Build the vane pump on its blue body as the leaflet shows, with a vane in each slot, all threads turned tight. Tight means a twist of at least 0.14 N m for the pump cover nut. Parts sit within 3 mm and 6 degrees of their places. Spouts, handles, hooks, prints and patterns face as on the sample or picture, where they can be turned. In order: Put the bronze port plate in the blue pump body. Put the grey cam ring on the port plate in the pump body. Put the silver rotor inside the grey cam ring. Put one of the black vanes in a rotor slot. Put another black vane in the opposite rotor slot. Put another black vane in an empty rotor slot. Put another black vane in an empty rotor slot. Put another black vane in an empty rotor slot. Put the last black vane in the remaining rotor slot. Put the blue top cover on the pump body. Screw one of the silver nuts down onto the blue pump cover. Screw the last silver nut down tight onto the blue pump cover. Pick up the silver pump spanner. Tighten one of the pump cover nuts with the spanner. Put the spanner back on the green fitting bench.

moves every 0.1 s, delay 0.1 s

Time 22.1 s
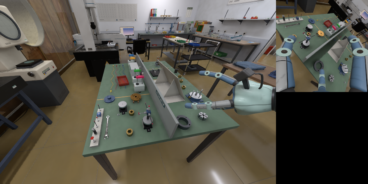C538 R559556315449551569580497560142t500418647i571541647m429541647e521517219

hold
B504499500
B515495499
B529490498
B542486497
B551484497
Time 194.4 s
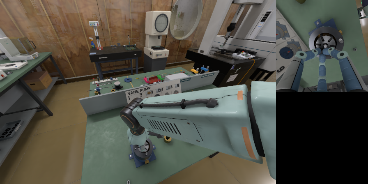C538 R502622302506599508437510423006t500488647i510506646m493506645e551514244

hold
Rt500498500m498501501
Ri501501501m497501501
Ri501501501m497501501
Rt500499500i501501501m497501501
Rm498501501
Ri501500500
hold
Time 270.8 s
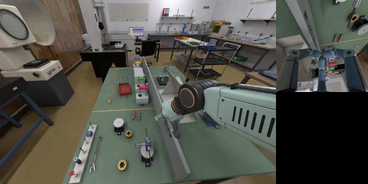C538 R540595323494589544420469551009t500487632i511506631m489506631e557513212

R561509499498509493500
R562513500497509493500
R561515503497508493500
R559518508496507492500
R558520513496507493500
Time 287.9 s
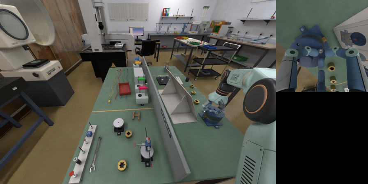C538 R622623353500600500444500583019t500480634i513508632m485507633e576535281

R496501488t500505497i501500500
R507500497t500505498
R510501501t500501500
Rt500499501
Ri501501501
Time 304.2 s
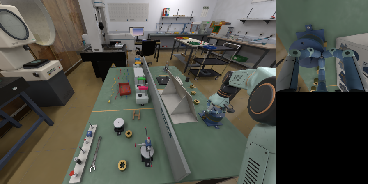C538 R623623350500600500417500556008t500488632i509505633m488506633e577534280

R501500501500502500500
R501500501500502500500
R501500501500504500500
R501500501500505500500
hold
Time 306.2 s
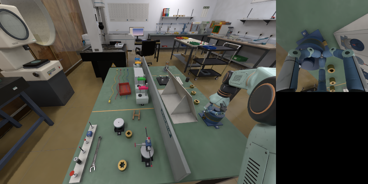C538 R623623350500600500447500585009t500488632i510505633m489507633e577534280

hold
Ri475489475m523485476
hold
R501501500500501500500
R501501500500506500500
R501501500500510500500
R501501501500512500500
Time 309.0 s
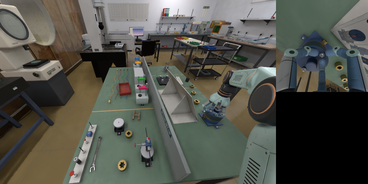C538 R623621350500600500467500594024t500480633i517510632m483510633e577533280

R495482494505498497500
R488482488511496494500
R479484480518494490500
R467485473520491487500
R455486470516489487500
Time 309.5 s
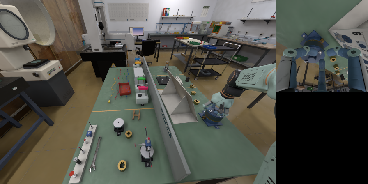C538 R614612343513596525456483588026t500479633i518511633m482510633e561518259

R447487471510489490500
R444486473504490494500
R444485474501490498500
R444485475502489502500
R443484477503489504500
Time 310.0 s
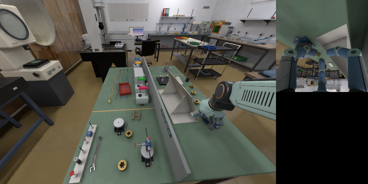C538 R583604329516590539437479575026t500479633i518511633m482510633e547512228

R442484479503488504500
R441486484501487504500
R439487490500486505500
R438489494499485505500
R437492495498485504500
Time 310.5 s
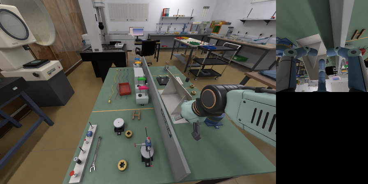C538 R550596321500589545423472557026t500479633i518511633m482510633e554513210

R435495495499486504500
R436499495499486504500
R436502494499486504500
R436504494499486504500
R435505494499486503500
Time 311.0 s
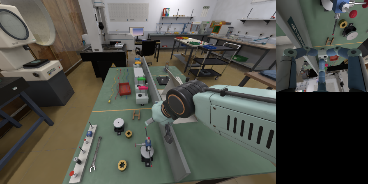C538 R515595318484589542412468535026t500479633i518511633m482510633e565513218

R436507494499487502500
R436511493499488501500
R436515492499488501500
R439521489498488501500
R443526486497488499500
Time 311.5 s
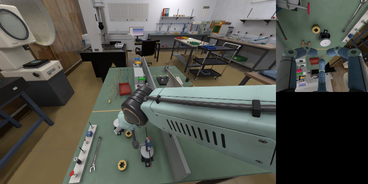C538 R480602313474590536407467515026t500479633i518511633m482510633e558513237

R445532484495488497500
R449537483493489494500
R453541482490490490500
R457544481487491486500
R463543484487492485500
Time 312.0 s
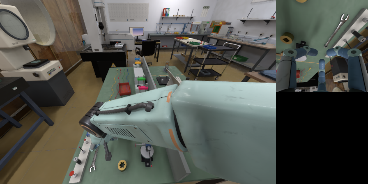C538 R454623303483597517401483500026t500479633i518511633m482510633e532519255

R472537487488493486500
R481529491490495489500
R489519495493497493500
R495510498496498497500
R498504499
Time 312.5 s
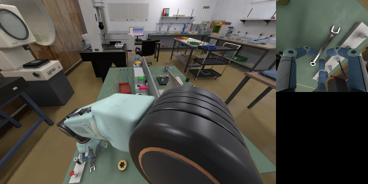C538 R445637298501600500400501493026t500479633i518511633m482510633e513530264

hold
hold
R499504500500501500500
R497510501
R496514501500501500500
R497515500
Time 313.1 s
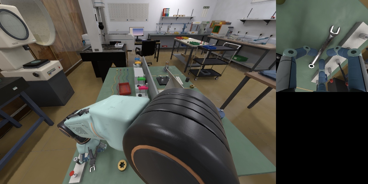C538 R444640298500600500400500494026t500479633i518511633m482510633e510532265

R498512500
R499508500
R500506500
R500505500
hold
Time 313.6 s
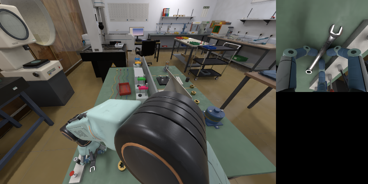C538 R443645298500600500400500494026t500479633i518511633m482510633e509534266

hold
Rt500506500i496497500m505498500
hold
Ri496497500m505498500
Rt500499500i496497500m504497500
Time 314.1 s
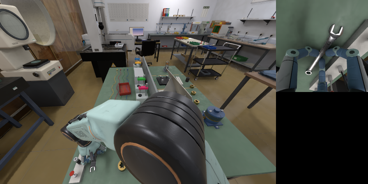C538 R443645298500600500400500494018t500483633i515509633m486509633e508534266

Ri495497500m504497500
Rm505496500
Ri495497499m505497499
Ri495497499m505496499
Ri495497499m505496499
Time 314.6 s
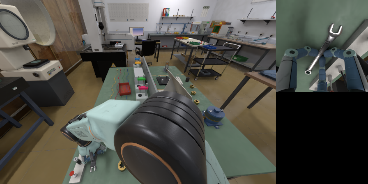C538 R443645298500600500400500494012t500481633i510506633m491506633e509534266

Ri496497500
Ri496496500m504496500
Rt500502499i500499499m501498499
Rt500505497i497497496m504497496
Rt500506497i496497495m505496495
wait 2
R500498500i496496497
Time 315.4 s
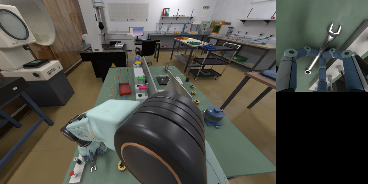C538 R443645298500600500400500494008t500481633i507505632m494505633e508534266

R500494500
R501492500
R502491500
hold
R500498500
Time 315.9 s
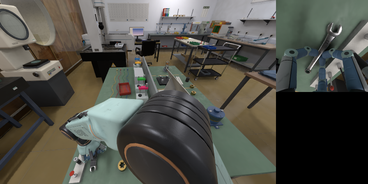C538 R444642298500600500400500494007t500481633i507505632m494504632e510532265

hold
hold
R504498501
R508496501
R510495501
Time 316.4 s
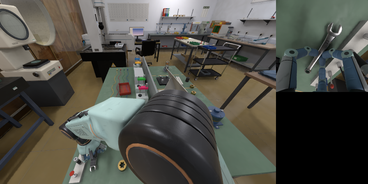C538 R445641298500600500400500494007t500481633i507505632m494504632e512531265

R511495501
R511494501
R511494501
R511495500
R509495500
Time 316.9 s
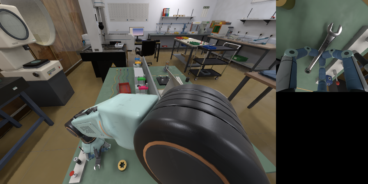C538 R451638299500600500400500494007t500481633i507505632m494504632e517528264

hold
R501499501500500499500
hold
R500500500
hold
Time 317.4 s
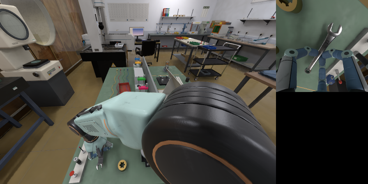C538 R452637299501600500400501494007t500481633i507505632m494504632e517528264

R500497500e500496499
R500490500e500490499
R500484500e500484498
R500479500e500481498
R500474501e502478497
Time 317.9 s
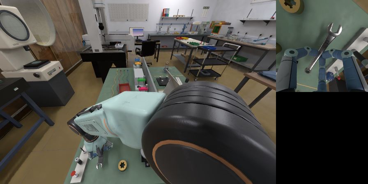C538 R452637299501600500400501494007t500481633i507505632m494504632e517526264

R500475501e502478498
R500478500e500479499
R500480500e500479499
R500480500e500479499
R500479501e500479499
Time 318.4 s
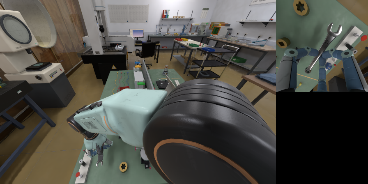C538 R452635301501600500400501494007t500481633i507505632m494504632e518525264

R500479501e500478499
R500480501e499478500
R500481500e498477500
R499479500501500500500e498476500
R499479501e498475500
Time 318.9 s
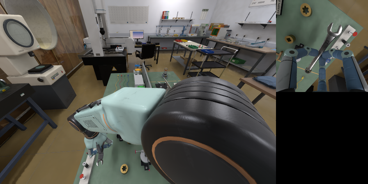C538 R452635301501600500400501494007t500481633i507505632m494504632e517525264

R500481500e497476500
R500484499499500500500e496477501
R500490498e494480502
R500496498
R501501499499500500500
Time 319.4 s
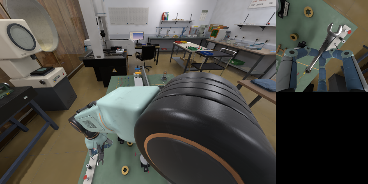C538 R452637302501600501400501494007t500481633i507505632m494504632e514525265

hold
hold
hold
R505498503502502502500
R512496503504503505500
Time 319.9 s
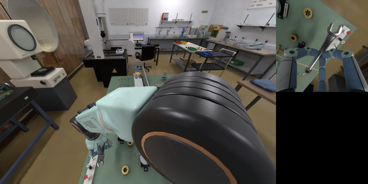C538 R453638302500600500400500495007t500481633i507505632m494504632e516525265

R523492504507506508500
R534489507510509511500
R546486510512513514500
R556484512513515514500
R560484513510516512500
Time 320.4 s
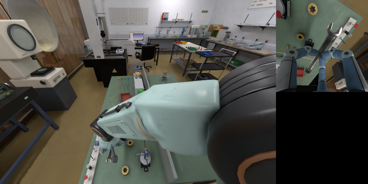C538 R470633306482597519403480510007t500481633i507505632m494504632e539515253

R560484514507517509500
R560485515505517505500
R561486516503517502500
R562489516501518500500
R561492516500518498500
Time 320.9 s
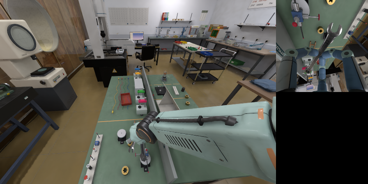C538 R503624314478591536414465536007t500481633i507505632m494504632e557512235

R561494516500518498500
R562496517500518498500
R562497517500517498500
R563498517501518498500
R563499516501518497500
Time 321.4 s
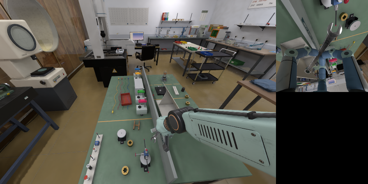C538 R537622323492591541430466562007t500481633i507505632m494504632e554512228

R563500516500517498500
R563501516500518498500
R564502516501518498500
R563502517501518499500
R564503517500518500500
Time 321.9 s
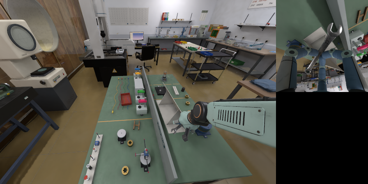C538 R572623330508590543453466581007t500481633i507505632m494504632e551512239

R564506516499517501500
R562509516500517502500
R562512516500517502500
R562516515499517502500
R561520514500517503500
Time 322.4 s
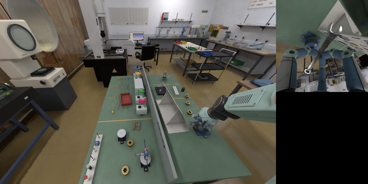C538 R607627338517591538483465592007t500481633i507505632m494504632e562515259

R560523514500517503500
R558527513498517504500
R556530512495517506500
R555532512489516510500
R553533512483516514500
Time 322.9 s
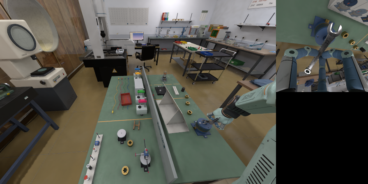C538 R638642344518595526516471594007t500481633i507505632m494504632e584529279

R547530511479514516500
R539526509478512516500
R530521507481509513500
R524516506483507511500
R519512504485506509500
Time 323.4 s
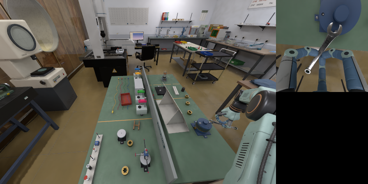C538 R659656347492599488540515590007t500481633i507505632m494504632e609566298

R513509503489504507500
R507506502494502504500
hold
R500499501500500500500
hold
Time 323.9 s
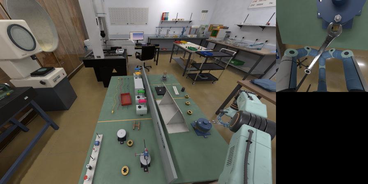C538 R664660347482595474543531585007t500481633i507505632m494504632e615587302

hold
R500503502502499498500
R498505502505498496500
R496505502506497495500
R495505501505497495500
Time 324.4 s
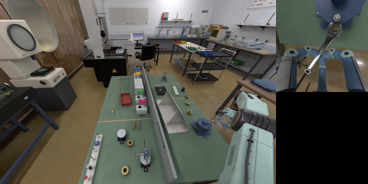C538 R664661348486597478543526587007t500481633i507505632m494504632e612578301

R495503501
R495500501
R495500501501500500500
R495500502
R495499502t500506496i495496496m506496495
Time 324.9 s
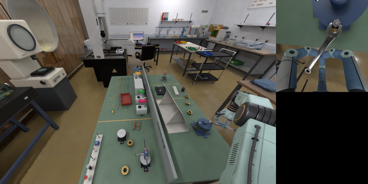C538 R661663349490598482541521589007t500481633i507505632m494504633e610573301

R495499502t500507496i494495495
Ri494495495m507495494
Rt500508495i493494494m508494493
hold
hold
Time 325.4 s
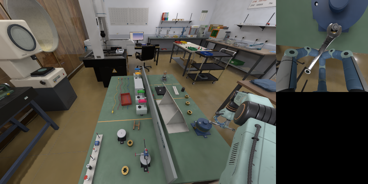C538 R660663349490598482541521589007t500481633i506505632m494504633e609572301

R498500497500507500500
R497499493500513500500
R498499494500510500500
hold
hold
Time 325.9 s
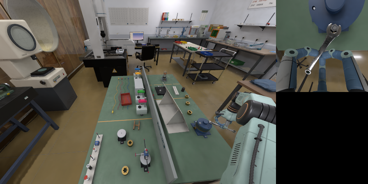C538 R659662347488598483552521583007t500482633i506505632m494505633e609569300

R499500498500504500500
R498500496500507500500
hold
R499500498
hold
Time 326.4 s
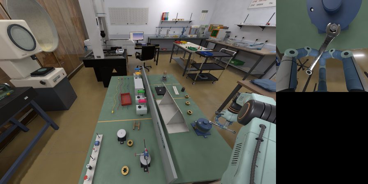C538 R659663346487598484557521579007t500482633i506505632m494505633e609568299

hold
R499500497500503500500
R498500496500506500500
R498500496
hold
hold
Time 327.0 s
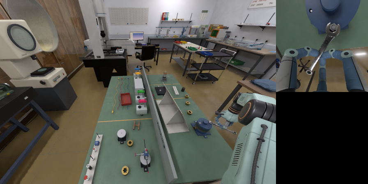C538 R658662345486598484561521576007t500482633i506505632m494505633e609567298

R496500494500508501500
R494500491500515501500
R495499493500511500500
hold
hold
